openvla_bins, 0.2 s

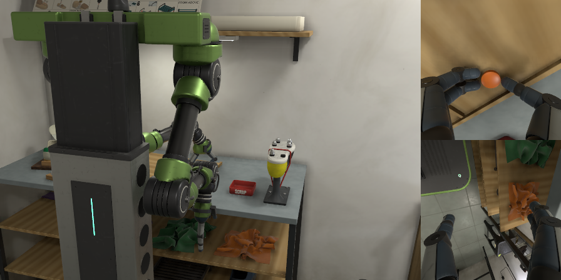R -14 326 1442, 10 79 61, 26 -61 75, 126, tips 0 -75 146, 12 74 147, -12 74 147. L -38 144 1910, 0 96 29, 93 -10 36, 32, tips 0 25 129, 12 -24 130, -12 -23 131. Base. Camera 1498, 1 -96 -29

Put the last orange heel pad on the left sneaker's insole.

128 128 128 128 128 128 255 128 128 128 128 128 128 128 128 128 128 128 128 128 128 128 48 128 127 128 128 130 128 128 130 128 128 128 128
